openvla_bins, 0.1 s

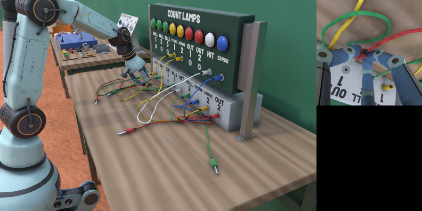R -61 -104 1209, 42 74 53, -48 -32 82, 5, tips 0 -22 145, 1 1 144, -8 1 147. Base. Camera 473, -3 -90 -43

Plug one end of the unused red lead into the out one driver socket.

131 127 130 130 129 125 51 128 128 128 128 128 128 128 128 128 128 128 128
